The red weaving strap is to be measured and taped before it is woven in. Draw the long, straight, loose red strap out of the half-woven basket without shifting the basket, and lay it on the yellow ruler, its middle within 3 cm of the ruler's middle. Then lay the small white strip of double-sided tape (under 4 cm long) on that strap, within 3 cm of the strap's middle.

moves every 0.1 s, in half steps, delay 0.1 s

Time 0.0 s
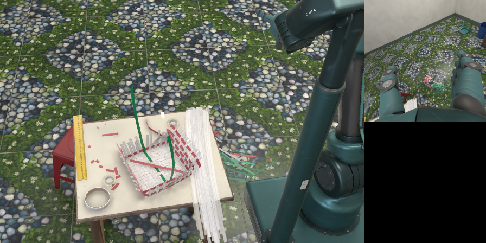C547 R583729576504540592595527484126t500424645i535574647m512574647r488574647l465574647

hold
Ri500503499l500503499
Ri500511495l500511495
Ri500517491l500517491
Ri500519489l500519489
Ri500516489l500516489
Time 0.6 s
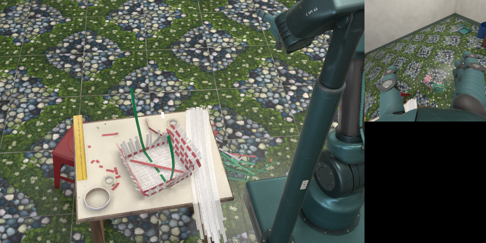C547 R583730576504540592595527484126t500424645i535586641m512574647r488574647l465586641

Ri500512491l500512491
Ri500508493l500508493
Ri500505496l500505496
hold
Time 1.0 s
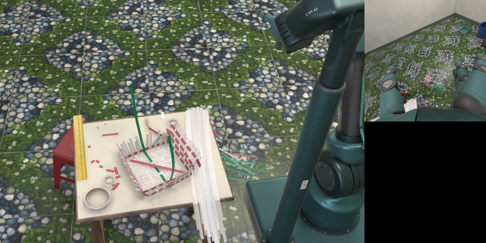C547 R583730576504540592595527484126t500424644i535601630m512574647r488574647l465601630

R495500496497496492500t500504500m500496500r500496500
R485500490495490481500t500507500m500493500r500493500
R473502481489484468500t500510500m500491500r500491500
R463506474485478455500t500510500m500490500r500490500
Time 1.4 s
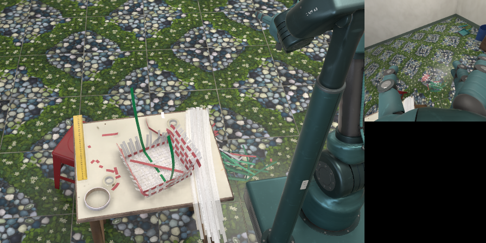C547 R582730575503541591597522487124t500427645i535603629m512569647r488569647l465603629

R458510470483474450500t500509499m500490499r500490499
R454514469482470448500t500508499m500489499r500489499
R454516469483470450500t500507500m500490500r500490500
R453520466483468450500t500507499m500490500r500490500
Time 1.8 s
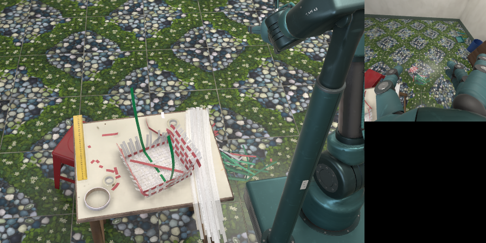C547 R573732569503551586599486505097t500439645i535603629m512555646r488555646l465603629

R453526466483466452500t500507500m500489498r500489498
R453528466483466452500t500508499m500488493r500488493
R453532466483464452500t500509500m500488489r500488489
R453534466482464454500t500510499m500491489r500491489
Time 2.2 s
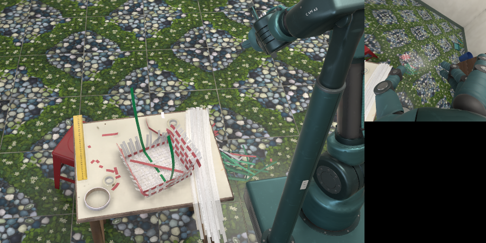C547 R564737562502559580585457529076t500446645i535603629m512540642r488540642l465603629

R451538466481462456500t500510495m500496493r500496493
R451540466483462457500t500511492m500497495r500497495
R449542465483460457500t500510490m500499497r500499497
R449544465484458459500t500507492
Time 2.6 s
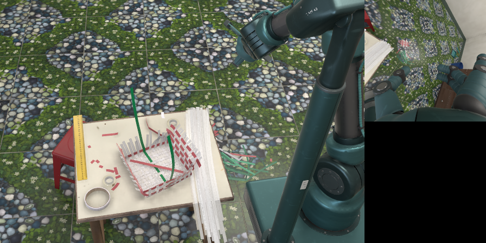C547 R556743556502567574562441551059t500456641i535603629m512533633r488533633l465603629

R449546465483456461500t500504493m500500499r500500499
R451548466483456461500t500503494
R451550466483456461500t500502498m500499499r500499499
R449552465483454463500t500502502i500497503m500497499r500497499l500497503
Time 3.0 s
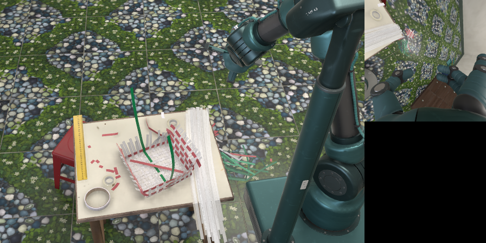C547 R545754548502575566522435573048t500465630i535603629m512532631r488532631l465603629

R449552465483452463500t500500499i500500501m500501500r500501500l500500501
R451554466484452465500m500501500r500501500
R451556466483450467500i500501499l500501499
R453556466483452467500
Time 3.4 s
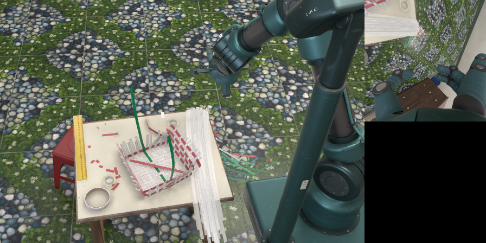C547 R536763542501581559487442580047t500466630i535602630m512531630r488531630l465602630

R451554466484450470500
R451556466484448470500
R454554469485448473500
R455556467483448474500
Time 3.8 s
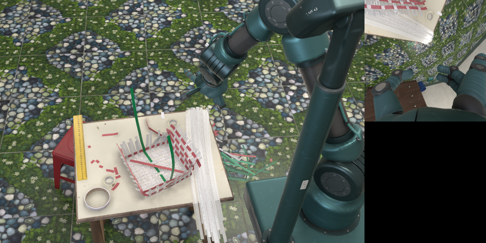C547 R526775535501587549445459573048t500466629i535601630m512532630r488532630l465601630

R457554468484448476500
R456554470484446476500
R456554470485444477500
R457554472485444479500
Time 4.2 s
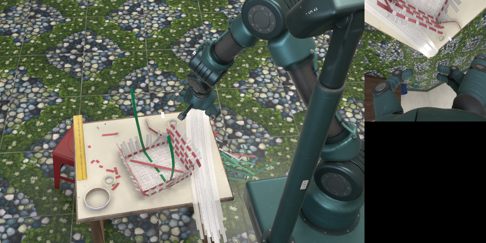C547 R517786528500592539417478551048t500466629i535601630m512532630r488532630l465601630

R459552473484444481500
R461550474483444483500
R462548472484442485500
R461548474484442485500
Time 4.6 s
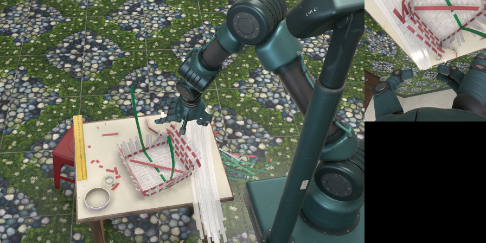C547 R510795523500595531403493522048t500465629i535601630m512532630r488532630l465601630

R464544477484442485500
R466544478484442487500
R468540478485442490500
R470538479486442492500
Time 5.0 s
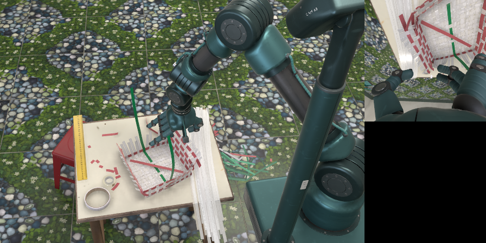C547 R503805518499598519402503479048t500465629i535601630m512532630r488532630l465601630

R471534482485440494500
R473532483485440494500
R476530484484440496500
R475528486486440497500
